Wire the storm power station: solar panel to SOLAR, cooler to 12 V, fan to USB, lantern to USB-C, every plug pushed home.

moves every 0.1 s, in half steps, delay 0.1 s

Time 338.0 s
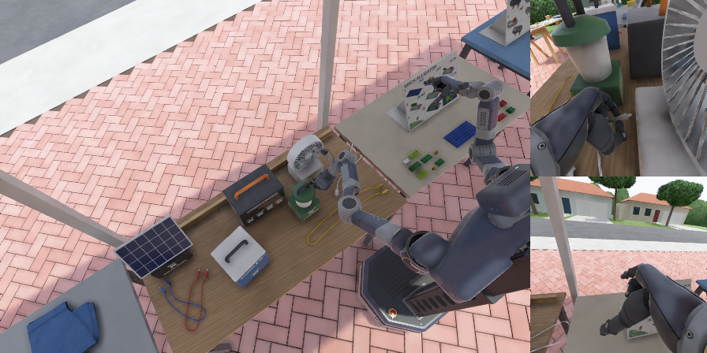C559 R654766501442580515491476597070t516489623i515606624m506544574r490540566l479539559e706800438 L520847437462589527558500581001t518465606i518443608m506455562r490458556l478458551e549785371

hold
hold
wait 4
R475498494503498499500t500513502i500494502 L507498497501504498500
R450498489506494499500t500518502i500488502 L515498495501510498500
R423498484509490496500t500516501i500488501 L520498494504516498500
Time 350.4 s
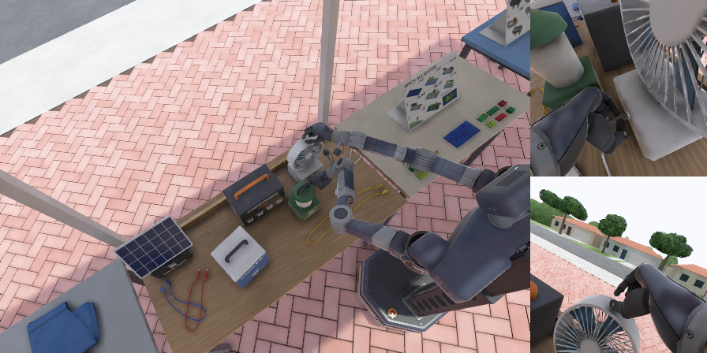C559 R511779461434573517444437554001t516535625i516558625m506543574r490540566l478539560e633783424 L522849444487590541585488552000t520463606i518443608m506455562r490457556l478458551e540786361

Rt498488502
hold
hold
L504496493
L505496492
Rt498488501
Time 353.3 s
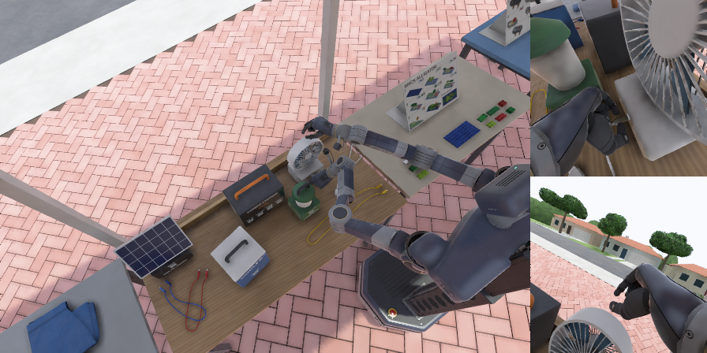C559 R511769461434573517444437554003t515533625i516558625m506543574r490540566l478539560e631777423 L522845443487590541585488552010t519471607i518435608m506456565r490458558l478459553e539784361

Rt500502500 L516466472m500500506l501500503
L511474479t499500500i500501500m500500505r500500504l500500503
L506484490m500501504r500500502l500500502
Lr500500502
hold
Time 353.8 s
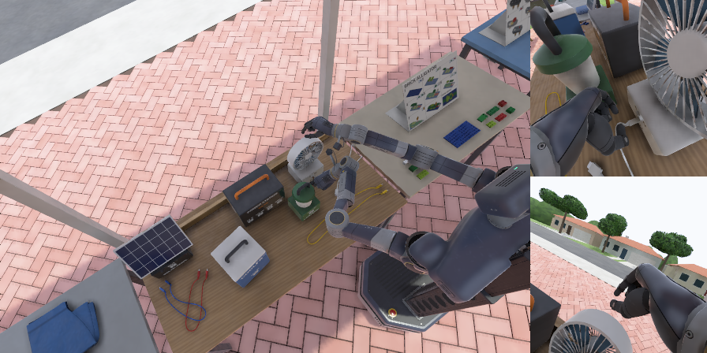C559 R511769461434573517444437554001t515535625i516558625m506543574r490540566l478539560e631777423 L524838437487590541585488552011t517472607i517434608m506457573r490459564l478460558e535781356

Lm500500501r500500502l500500501
hold
hold
R506498499 L504498498l501501501
R507498497 Le501494503
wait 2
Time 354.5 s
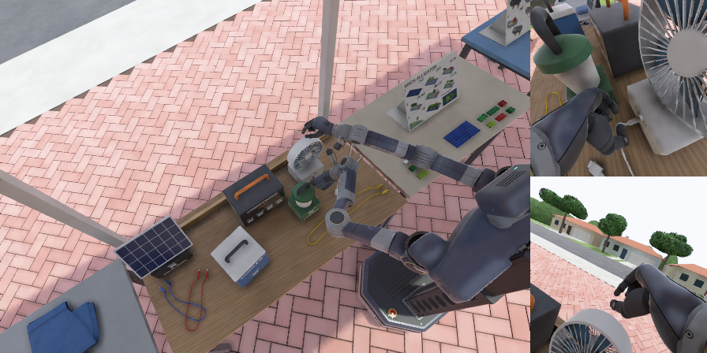C559 R511769461434573517444437554001t515535625i516558625m506543574r490540566l478539560e631777423 L524838437487590541585488552011t517472607i517434608m506457574r490460566l479461560e535781356

hold
Lt500501501i500499502m500500501
Lt501507509i499491511m499499512
Lt501521516i501477517m498487533
Lt500532515i504466513m499458546
Lt498530508i504473506m501445538
Lt498521501i505487501m502452517
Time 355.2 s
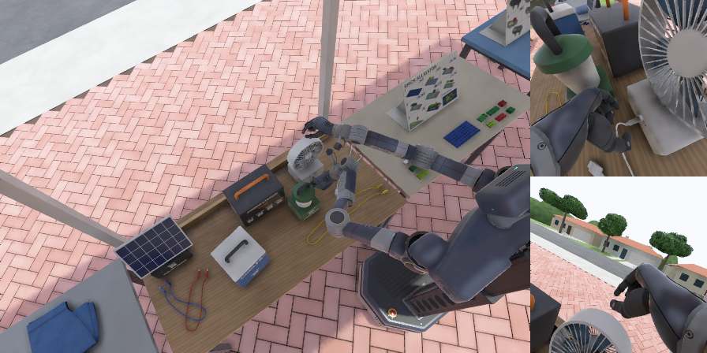C559 R511769461434573517444437554001t515535625i516558625m506543574r490540566l478539560e631777423 L524838437487590541585488552049t518491622i518410625m505444609r490460566l479461560e535780356

Lt498510498i504494499m501473502
hold
hold
Lm500497500
Lm500497499
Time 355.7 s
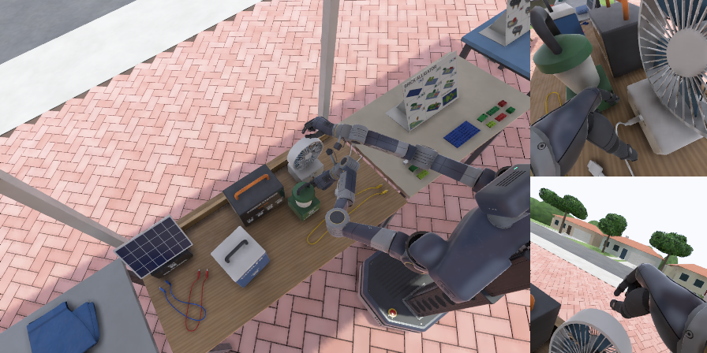C559 R511769461434573517444437554001t515535625i516558625m506543574r490540566l478539560e631777423 L525839438487590541585488552096t516512623i524396625m506396626r490460566l479461560e535780356

Lm500497499
Lm500497499
Lm501496499
Lt499498501i500501500m501499500
R516498505500502500500 Lt499484502i500509501m500509500
R538498515499504502500 Lt500482502i500511500m500512500
R563498528497506501500e541526536 Lm500511500
R581498540496506500500 Lt500491500m500512500
R592496545496508500500 L506490502499506502500t500489500i500507499m500512500
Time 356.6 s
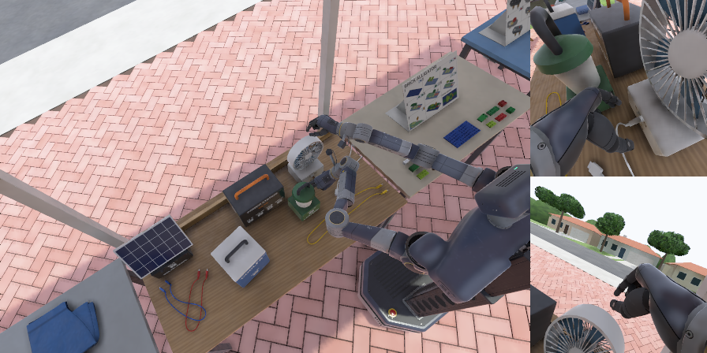C559 R518769464434573518446437556001t515535625i516558625m506543574r490540566l478539560e637781428 L524838437487590541584488552073t515496625i523409626m506406625r490460566l479461560e535780356

R599496546494508501500 L507474504498512503500t500490500i500512500m500512500
R599496546493508500500 L506452509495520504500t500497500i500512500m500505500
R599496546494508498500e563520531 L507434514491528506500t500498500i500505500m500505500
R601496543494510498500 L508426517490532508500t500498500i500504500
R602498541493510500500 L508422517490534508500e494450498
